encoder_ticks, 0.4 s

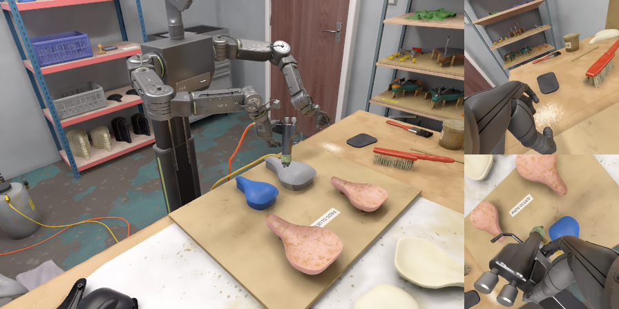R joints 83 27 -89 84 92 -61 140, 578 19 292, 4 89 -46, 17 -46 -87, 70, tips 12 -1 105, 20 83 106, 5 80 106, -9 36 47, -18 35 43. L joints 76 59 -111 91 34 -70 151, 550 432 137, 39 -1 -92, -9 -100 -2, 31, tips 12 -9 91, 13 -69 92, 5 -36 62, -8 -34 56, -18 -33 50. Torso joints 891. Base. Camera 1195 -832 831, -62 60 -51, 72 69 -6
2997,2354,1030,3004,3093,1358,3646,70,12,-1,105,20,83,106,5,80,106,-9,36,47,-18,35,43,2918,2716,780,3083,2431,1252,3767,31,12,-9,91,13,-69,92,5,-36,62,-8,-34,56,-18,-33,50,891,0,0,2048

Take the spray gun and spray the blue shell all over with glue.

2982,2231,1084,2899,3139,1371,3682,55,14,14,106,19,72,108,5,71,105,-9,37,47,-18,35,43,2918,2717,780,3084,2431,1252,3767,31,12,-8,91,13,-69,92,5,-37,63,-8,-34,55,-18,-33,50,891,0,0,2048
